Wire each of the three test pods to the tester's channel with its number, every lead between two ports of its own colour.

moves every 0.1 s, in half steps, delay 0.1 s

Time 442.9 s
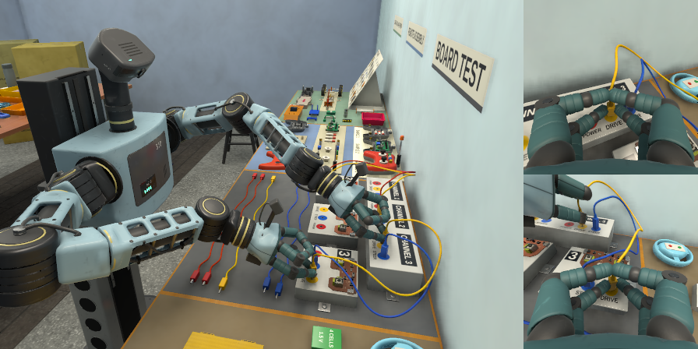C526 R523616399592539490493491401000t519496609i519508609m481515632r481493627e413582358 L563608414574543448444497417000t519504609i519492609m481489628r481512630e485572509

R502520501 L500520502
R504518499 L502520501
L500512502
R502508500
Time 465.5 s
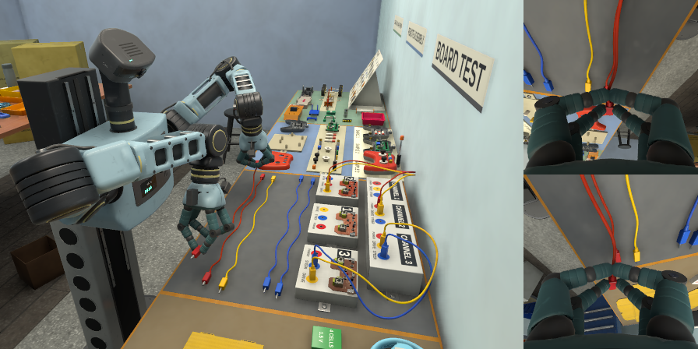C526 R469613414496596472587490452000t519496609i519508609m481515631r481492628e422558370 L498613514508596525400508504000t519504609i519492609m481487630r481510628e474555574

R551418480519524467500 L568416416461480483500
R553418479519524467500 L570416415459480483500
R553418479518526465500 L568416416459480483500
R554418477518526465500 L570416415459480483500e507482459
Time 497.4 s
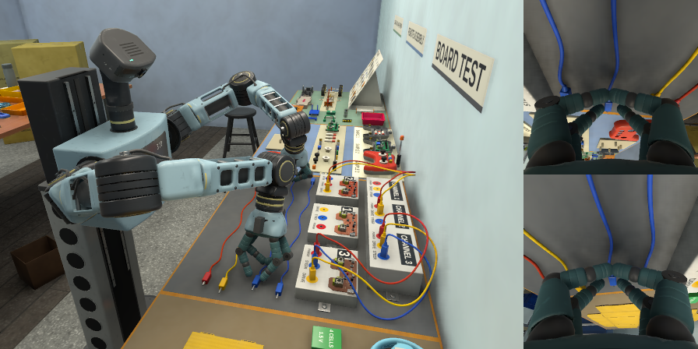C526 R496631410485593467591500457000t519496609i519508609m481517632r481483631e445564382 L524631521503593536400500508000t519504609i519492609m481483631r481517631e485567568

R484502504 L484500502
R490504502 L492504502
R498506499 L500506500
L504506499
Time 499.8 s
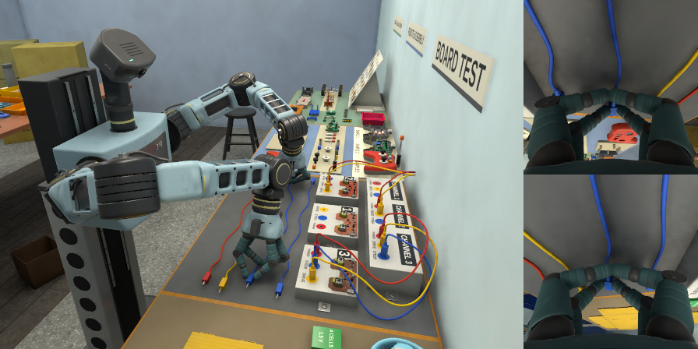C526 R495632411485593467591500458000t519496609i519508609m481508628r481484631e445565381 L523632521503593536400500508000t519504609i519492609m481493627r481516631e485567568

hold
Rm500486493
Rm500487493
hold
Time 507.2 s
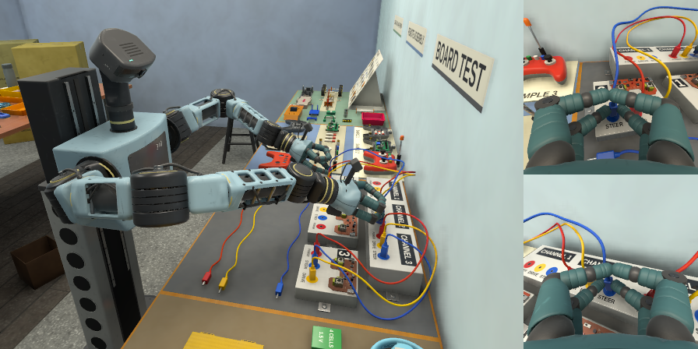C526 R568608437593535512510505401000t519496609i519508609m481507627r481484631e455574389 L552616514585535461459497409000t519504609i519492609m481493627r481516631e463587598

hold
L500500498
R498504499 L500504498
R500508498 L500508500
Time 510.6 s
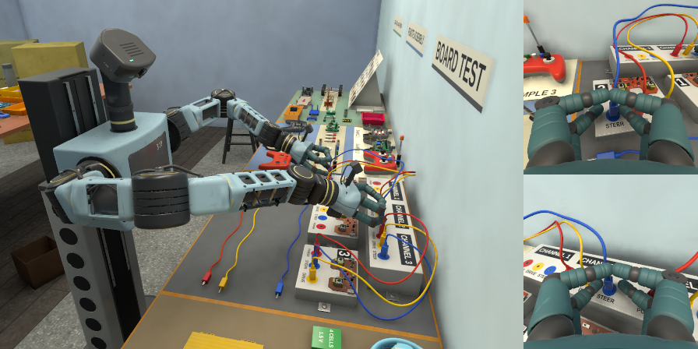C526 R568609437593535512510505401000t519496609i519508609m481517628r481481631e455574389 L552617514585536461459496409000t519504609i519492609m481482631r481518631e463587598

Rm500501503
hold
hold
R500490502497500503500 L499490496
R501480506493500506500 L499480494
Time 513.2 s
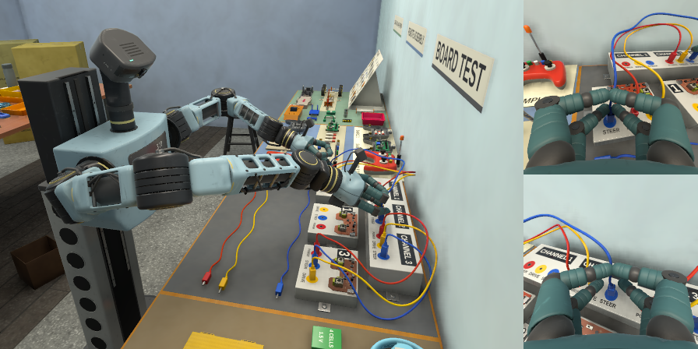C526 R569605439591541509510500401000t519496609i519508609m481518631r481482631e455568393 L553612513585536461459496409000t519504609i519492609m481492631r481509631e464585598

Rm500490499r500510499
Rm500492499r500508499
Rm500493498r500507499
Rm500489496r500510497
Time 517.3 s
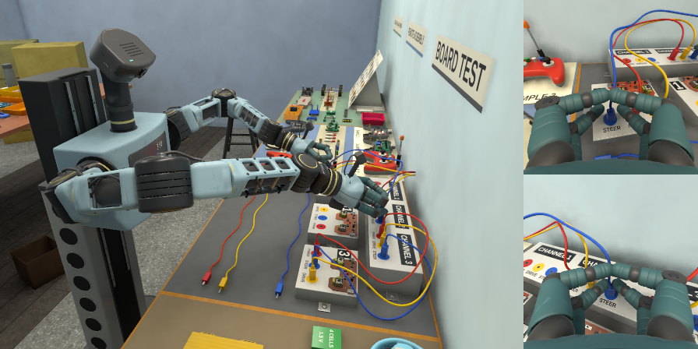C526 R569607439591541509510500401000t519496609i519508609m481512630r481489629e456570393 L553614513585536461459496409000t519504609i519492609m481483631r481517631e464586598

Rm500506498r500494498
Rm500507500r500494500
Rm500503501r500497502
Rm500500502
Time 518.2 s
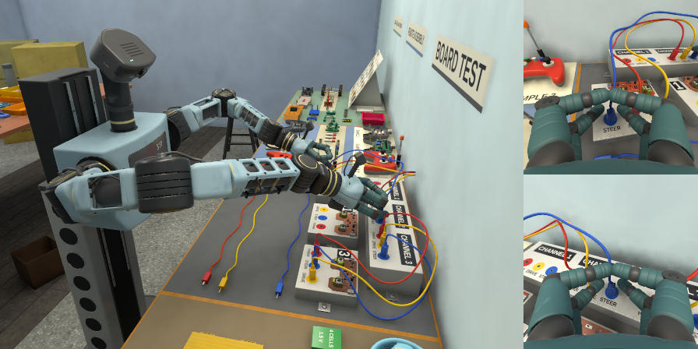C526 R569607439591541509510500401000t519496609i519508609m481517631r481483631e456569392 L553615513585536461459496409000t519504609i519492609m481483631r481517631e464586598

R459474491e476476479 L468472514500500502500
R449468486500502502500 L464462515503498503500
R441462475500504508500 L468450514505498511500
R434460467501508512500 L476440510508496517500
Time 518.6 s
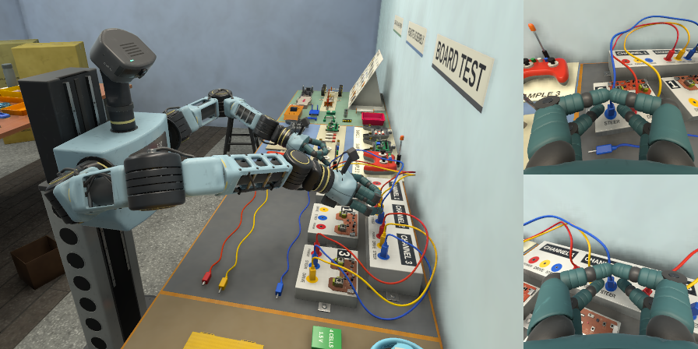C526 R563603437591541509510500400000t519496609i519508609m481517631r481483631e450564388 L548610515584537461460496409000t519504609i519492609m481483631r481517631e459587601

R422456451500510518500 L482428509512496526500
R411456439501514522500 L485426506516494531500
R400470427503516528500 L486444503516496533500e523446478
R397488422503516530500 L486470503513496530500e522456478
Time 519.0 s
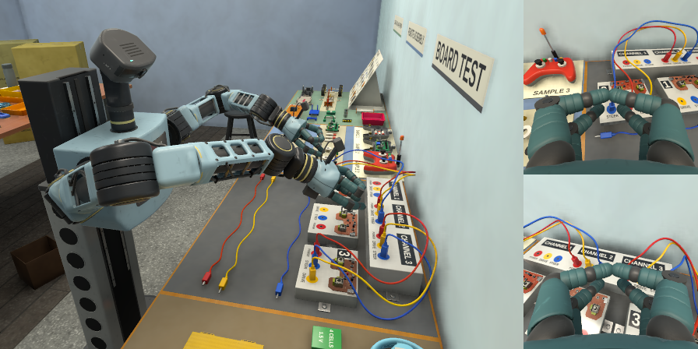C526 R552596430587548504504501400000t519496609i519508609m481517631r481483631e442559382 L546600517580550466463497407000t519504609i519492609m481483631r481517631e460583599

R396510418503516530500 L489496505510496524500
R398528418501516529500 L491512506509496520500
R398538418501516529500e429514453 L493526506508496517500
R400542419501516531500 L495534505508496517500
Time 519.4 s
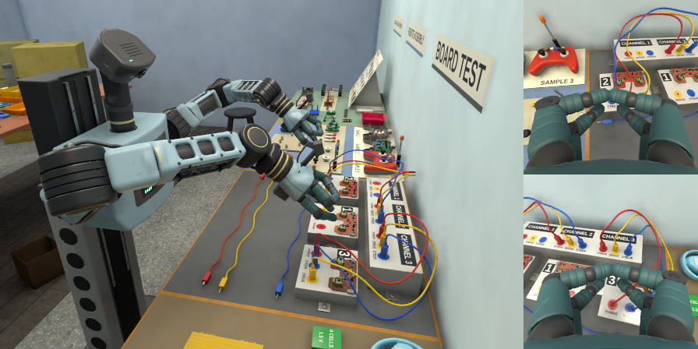C526 R532598415577563496493502400000t519496609i519508609m481517631r481483631e426559371 L543598518571565472465498406000t519504609i519492609m481483631r481517631e463577596

R402546419503518530500 L496540507508496517500
R409550423501518531500 L499542506508496517500
R433558434501516529500e466542469 L505552503509496520500
R459560450502514524500 L512560499512496524500
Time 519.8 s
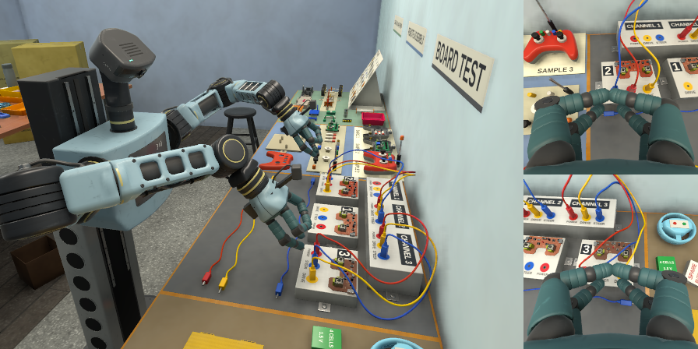C526 R516606401566575490483502401000t519496609i519508609m481517631r481483631e415565364 L543605519565573477468499405000t519504609i519492609m481483631r481517631e466576594

R487554470500510518500 L516556496510496522500
R503540485501508512500 L516542496508496517500
R505524495 L510522498
hold
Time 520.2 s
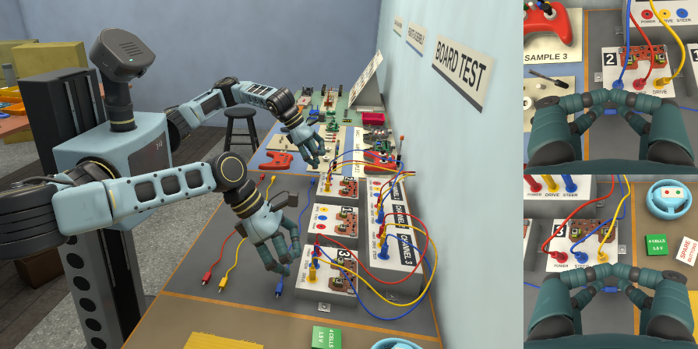C526 R513615396557581487477500403000t519496609i519508609m481517631r481483631e417567363 L546615519555581483470500405000t519504609i519492609m481483631r481517631e471575590

hold
hold
hold
L498500500
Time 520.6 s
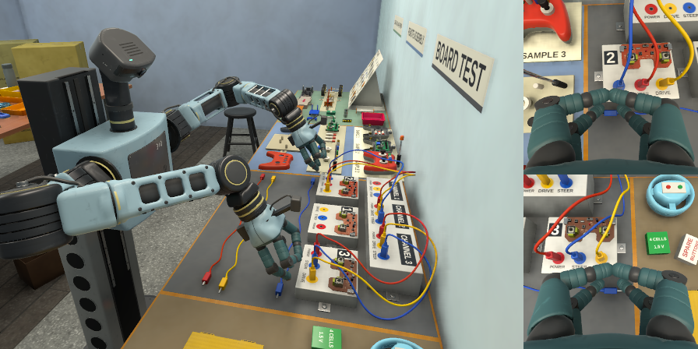C526 R514616396556582487477500403000t519496609i519508609m481517631r481483631e417567363 L546615519555582483470501405000t519504609i519492609m481483631r481517631e471574590

R498498500
hold
R499498502
hold
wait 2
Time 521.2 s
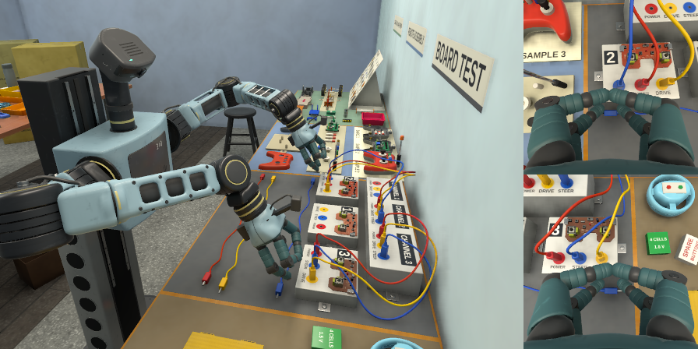C526 R514615396556582487477500403000t519496609i519508609m481517631r481483631e417567363 L546615519555582483470501405000t519504609i519492609m481483631r481517631e471575590

R496512501500502500500 L496510501
R494524501500504500500 L495524503500498500500
R494538501 L495538503
R494542501500504500500 L495544503500496500500
R496544499e509524496 L498544500
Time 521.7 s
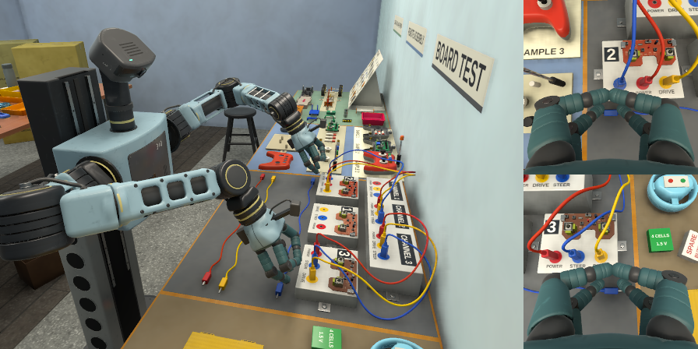C526 R513619396556582486475500403000t519496609i519508609m481517631r481483631e417568363 L546619519555582484471501404000t519504609i519492609m481483631r481517631e471576591

R496540499e507524494 L496540501
R486532501 L484532504
R473522507 L469522508
R455512511 L451512512
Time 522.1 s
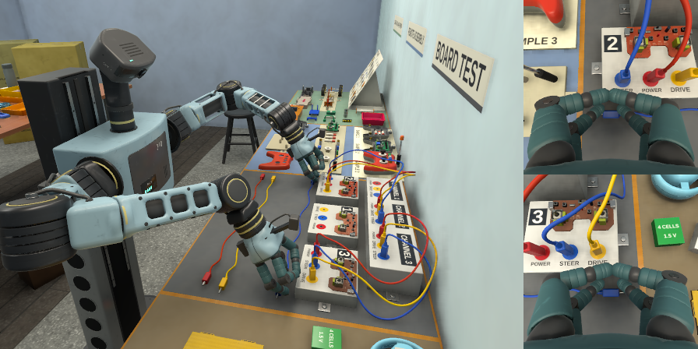C526 R512627396556582485474500403000t519496609i519508609m481517631r481483631e417572362 L545626519556582484472501404000t519504609i519492609m481483631r481517631e470578592

R442504516 L438508517r500498500
R438500517 L430508519m500504500r500496500
R436498517 L429506519m500506500r500495499
R440494517 L432500518m500508500r500493499
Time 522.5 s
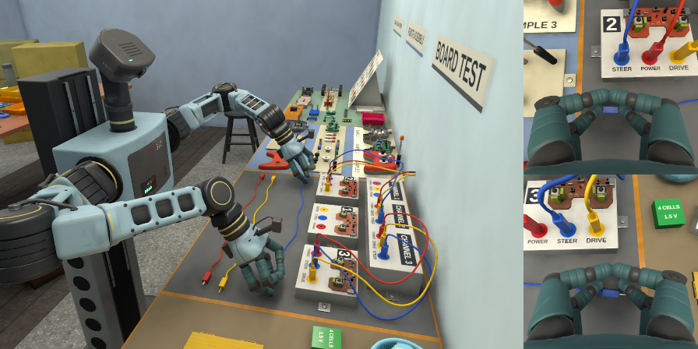C526 R504628398556581485474500403000t519496609i519508609m481517631r481483631e413575360 L536627521556581484472501404000t519504609i519492609m481481631r481519631e466581596

R448486515 L440494517m500509499r500491498
R467476508 L462482511m500510498r500490498
R486470503 L483474504
R500476500 L498476500m500497499r500502500
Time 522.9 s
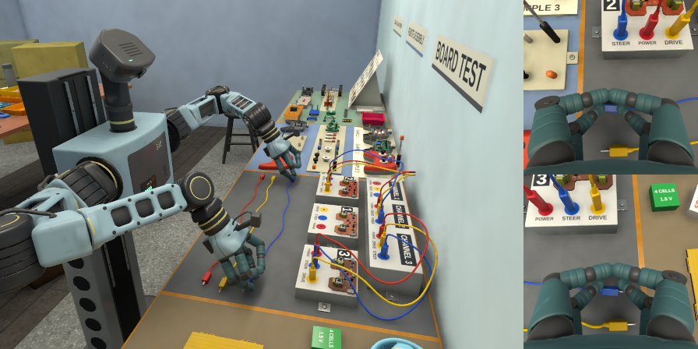C526 R495625400556581485474500403000t519496609i519508609m481517631r481483631e406577358 L526625524556582484472501404000t519504609i519492609m481487631r481513631e459584600

Lm500493499r500507500
Lm500494498r500509500
R498498500 Lm500496500r500504500
Lm500500501r500499500
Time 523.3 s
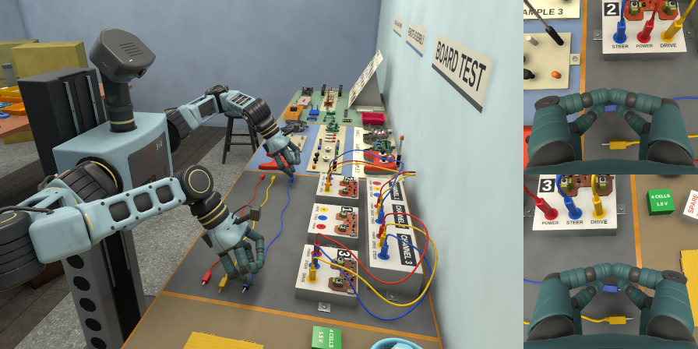C526 R495623400556582485474500403000t519496609i519508609m481517631r481483631e406577358 L526623524555582484472501404000t519504609i519492609m481482630r481519631e460584600

Lm500501501
R498498500499498502500 L498500500502502501500
R498498500497496505500 L498498500503506503500
R500496500496490507500 L498496499507512504500m500501500e505486495
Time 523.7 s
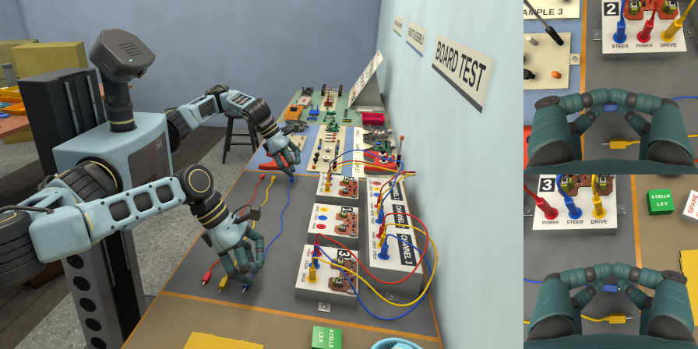C526 R495623400555582485475499403000t519496609i519508609m481517631r481483631e407576358 L526623524555582485471501404000t519504609i519492609m481483631r481517631e460583600

R500494500493482512500 L500494498512518507500
R500492502490476519500 L501492498517524510500
R500492502489470523500e519474510 L501490498520530514500
R500490502488466526500 L501490498522534515500
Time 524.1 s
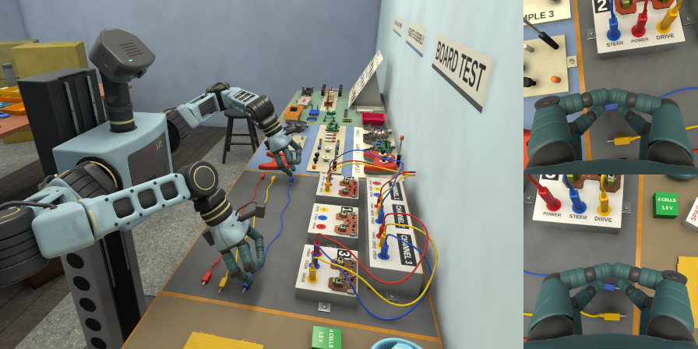C526 R495622401548587488488492401000t519496609i519508609m481517631r481483631e409574359 L526622524548587485458507409000t519504609i519492609m481483631r481517631e462580598

R500490502488464528500 L500490498524536515500
R499490502486464528500 L499490496525536517500
R499492504486464528500 L499490496527536516500
R499492504486464528500 L499492496527536516500
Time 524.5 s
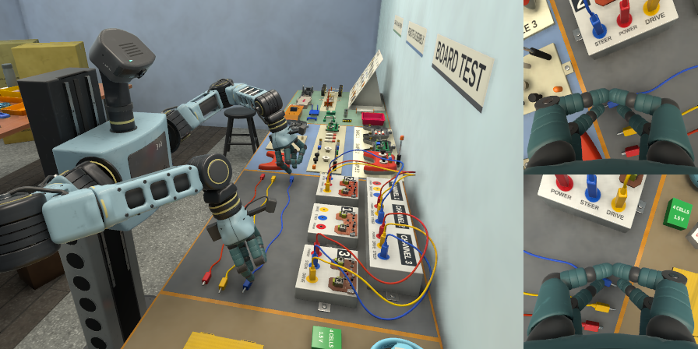C526 R495621401536593489511484402000t519496609i519508609m481517631r481483631e413570362 L526620523536593490439515422000t519504609i519492609m481483631r481517631e466576594

R499492504486464528500 L498492499524538515500
R497492505486464528500 L498492499524538515500
R497492503486464528500 L498490499525538517500
R497492503486464528500 L498492499525536517500
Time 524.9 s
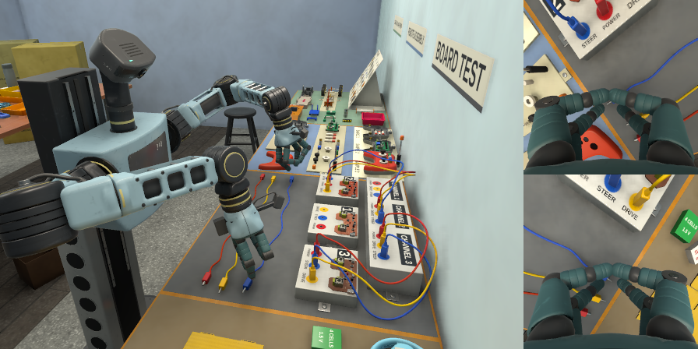C526 R495619402522597488535480408000t519496609i519508609m481517631r481483631e419566365 L526619523526597497422519441000t519504609i519492609m481483631r481517631e471572589

R497492503486464528500 L498492499525536517500
R495494503486464526500e535478525 L496494499524536515500e523474466
R494494501486464526500 L496494499526536514500
R492494502486464528500 L496494501526536514500
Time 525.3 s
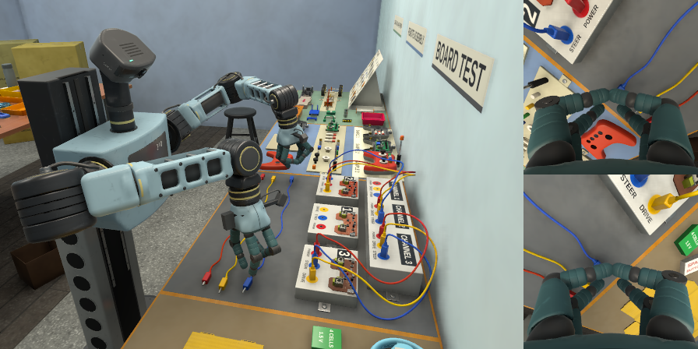C526 R494619402509598483557481420000t519496609i519508609m481517631r481483631e425563368 L526618523517598507409518462000t519504609i519492609m481483631r481517631e475568584

R492496502486464528500 L494496501527536516500
R492498502486464528500 L495496503525536517500
R492498500486464528500 L495498505525536517500
R489500498486464528500 L495500505524536515500
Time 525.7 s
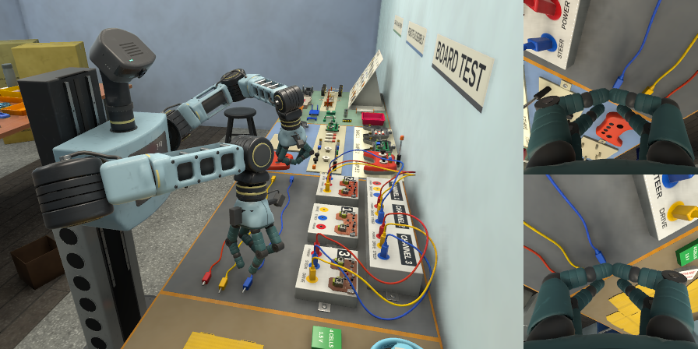C526 R493618402499597477574485434000t519496609i519508609m481517631r481483631e429561371 L525618524511598517403514482000t519504609i519492609m481483631r481517631e477566579

R487502497486464528500 L496502507524536515500
R486502495488466526500 L496502507524534515500
R489502497489470523500 L496502509522530513500
R489502497490476519500 L496502507517524510500
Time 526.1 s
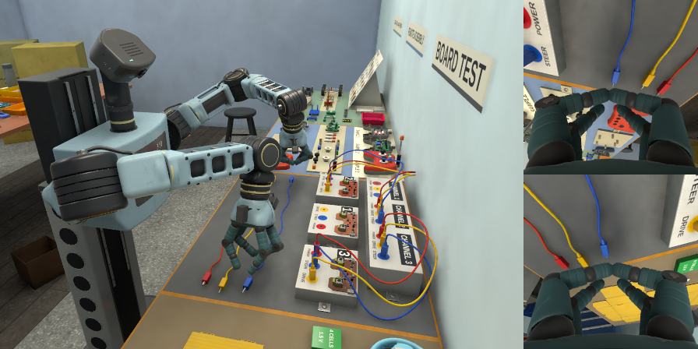C526 R491618401488594467589495454000t519496609i519508609m481517631r481483631e435560375 L524618526506595531400505506000t519504609i519492609m481483631r481517631e481565574

R491502498491482514500 L497502505512518507500
R494502499494488510500 L497500503507512504500
R496500499 L499500502505506503500
L498498500
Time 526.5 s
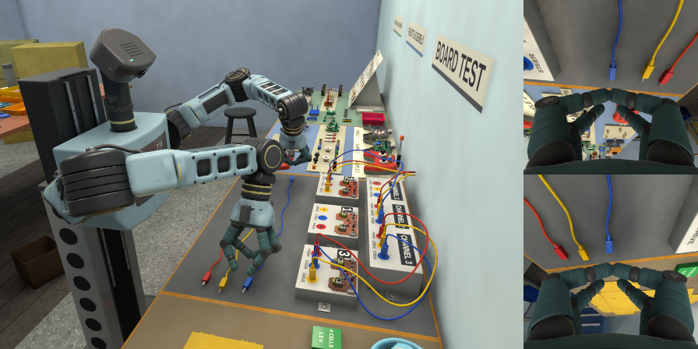C526 R490619401485591462592500462000t519496609i519508609m481517631r481483631e436560376 L524618526506593536401500515000t519504609i519492609m481483631r481517631e481565572

hold
hold
R502508510 L496508491
R505518519e516498515 L493518481500502500500
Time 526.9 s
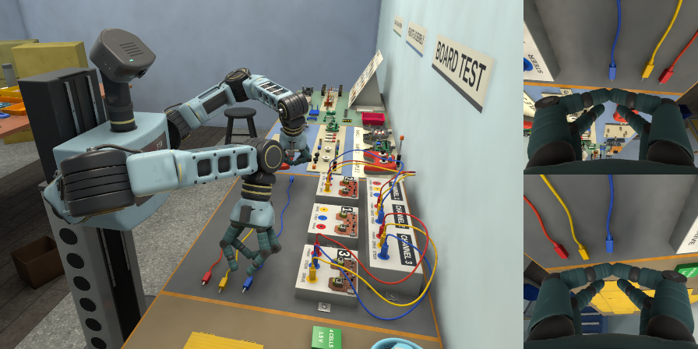C526 R490619401485591462592500462000t519496609i519508609m481517631r481483631e437560377 L524619526506593536401500515000t519504609i519492609m481483631r481517631e482565572

R510532533 L489532470500506500500
R511540538 L487540464
R510540535 L488540468500506500500e513504478
R506534523 L492534477
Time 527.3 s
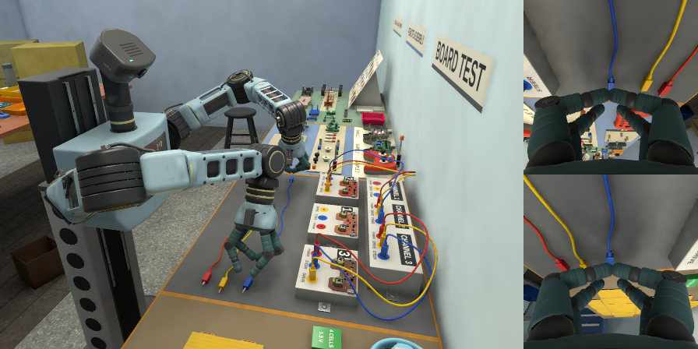C526 R492625407484591462592500462000t519496609i519508609m481517631r481483631e442561380 L523625521507593536402500518000t519504609i519492609m481483631r481517631e484566568

R503528512 L495528487
R499526506 L495526495
R499526502 L498526499
R498524500 L498524500
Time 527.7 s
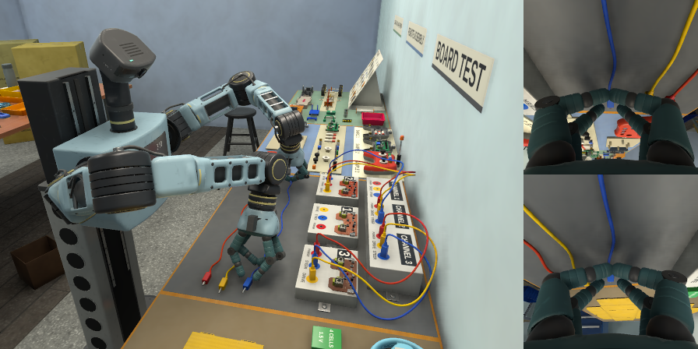C526 R492630408484591462592500462000t519496609i519508609m481517631r481483631e444563381 L522630519507593536402500519000t519504609i519492609m481483631r481517631e485567567

R498516500 L498516500
L498508500
R498502500
hold
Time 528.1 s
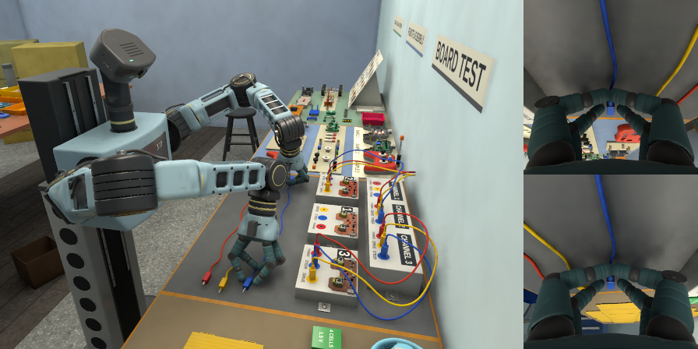C526 R492632408485591462592500462000t519496609i519508609m481517631r481483631e444564381 L522632519507593536402500519000t519504609i519492609m481483631r481517631e486568567

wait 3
Rm500499500
Lm500499500
Rm500499501
Lm500499501
R498502500m500500501
hold
Rm500501499
Lm500499500r500486496
Rm500502498 Lm500503500r500485494
Lm500515494r500485494
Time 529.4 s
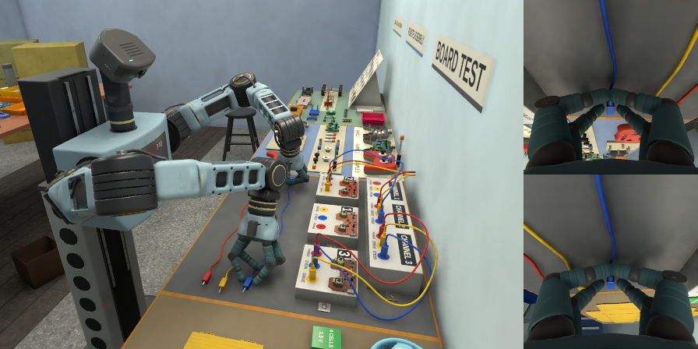C526 R492633408485591462592500462000t519496609i519508609m481517631r481483631e444564381 L522632519507593536402500519000t519504609i519492609m481483631r481512630e486568567

Rm500501500r500501501 Lr500486493
Rm500500501r500501502 Lr500486492
Rm500499501
Rr500501502
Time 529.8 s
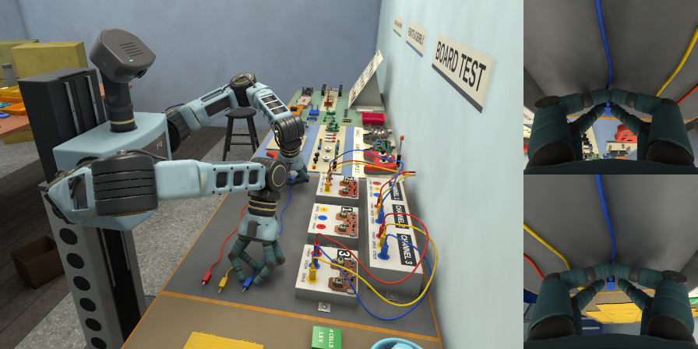C526 R492632408484591462592500462000t519496609i519508609m481518630r481483631e444564381 L522632519507593536402500519000t519504609i519492609m481484631r481507628e486568567

R500502498 Lr500487493
Rr500500501
Rr500499499
Rr500498498
Rr500496498
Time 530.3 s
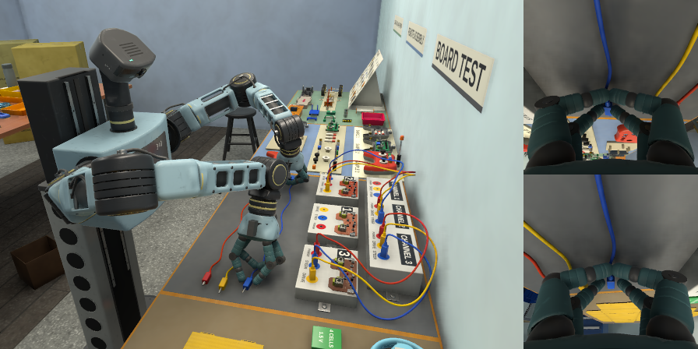C526 R492632408484591462592500462000t519496609i519508609m481517631r481483632e444564381 L522632519507593536402500519000t519504609i519492609m481484631r481507627e486568567

Rr500496498
Rr500498499
Rr500508500
Rr500515495
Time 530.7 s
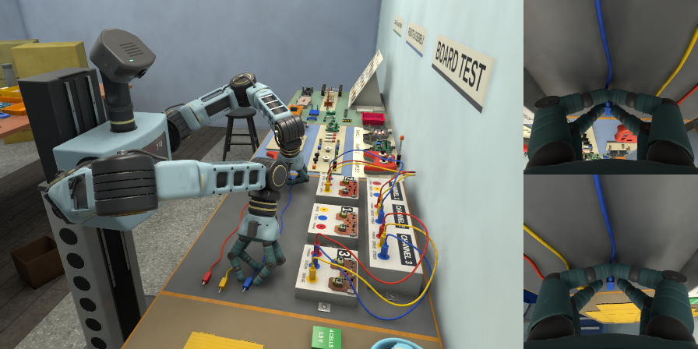C526 R493633408485591462592500462000t519496609i519508609m481517631r481480630e444564381 L522632519507593536402500519000t519504609i519492609m481484631r481507627e486568567

Rm500492500r500515494
Rm500485494r500515494
Rr500514493
Rr500514492
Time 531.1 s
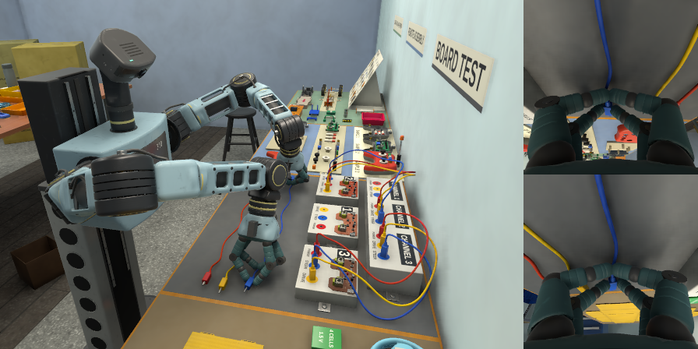C526 R493632408485591462592500462000t519496609i519508609m481516631r481492627e444564381 L522632519507593536402500519000t519504609i519492609m481484631r481507627e486568567

Rr500514492
hold
Rr500512493
hold
